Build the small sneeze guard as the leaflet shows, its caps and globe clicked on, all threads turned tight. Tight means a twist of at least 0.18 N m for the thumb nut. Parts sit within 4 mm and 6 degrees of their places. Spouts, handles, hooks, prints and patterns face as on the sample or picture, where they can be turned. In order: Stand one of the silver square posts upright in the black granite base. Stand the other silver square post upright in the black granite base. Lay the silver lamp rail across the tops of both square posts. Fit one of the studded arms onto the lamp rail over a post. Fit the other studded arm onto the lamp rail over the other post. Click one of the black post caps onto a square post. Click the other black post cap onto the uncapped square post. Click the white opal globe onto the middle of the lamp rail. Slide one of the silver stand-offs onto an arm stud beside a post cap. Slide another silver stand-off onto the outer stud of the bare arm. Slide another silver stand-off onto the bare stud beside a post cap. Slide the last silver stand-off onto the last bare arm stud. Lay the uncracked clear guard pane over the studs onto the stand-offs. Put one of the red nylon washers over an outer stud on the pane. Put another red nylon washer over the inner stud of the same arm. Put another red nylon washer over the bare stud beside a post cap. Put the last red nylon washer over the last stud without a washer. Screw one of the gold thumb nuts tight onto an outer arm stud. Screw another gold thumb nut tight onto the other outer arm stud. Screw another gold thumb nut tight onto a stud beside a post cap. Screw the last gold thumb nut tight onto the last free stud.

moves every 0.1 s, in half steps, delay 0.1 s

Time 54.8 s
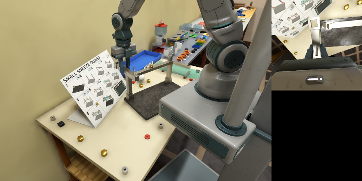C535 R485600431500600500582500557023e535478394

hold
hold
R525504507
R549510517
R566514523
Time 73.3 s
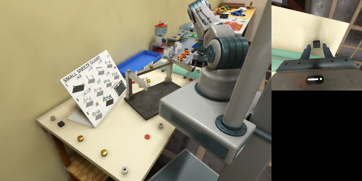C535 R619658539500600500595500469042e580542484

hold
hold
R500498500500500500460
R500500500500500500460
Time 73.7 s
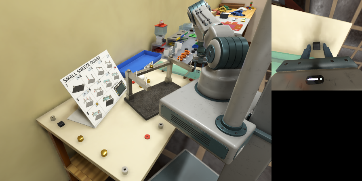C535 R619661539500600500595500468042e580544484

R500500500500500500472
hold
hold
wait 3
R500472500
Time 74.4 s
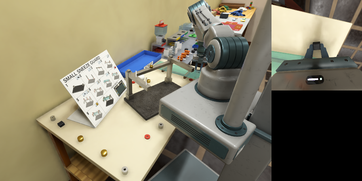C535 R619661539500600500595500468025e580544484

R496444499500496500500
R483420489502486501500
R464416476500476500500e467418474
R445422466500470500500e457414468
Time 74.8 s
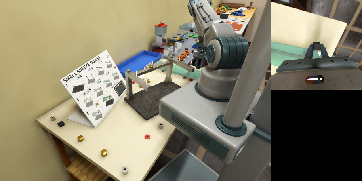C535 R616647537500600501597500477025e577531480

R429432457500468500500e452416462
R422440453500470500500e453420456
R421442450500470500500e454424452
R419444449500470500500
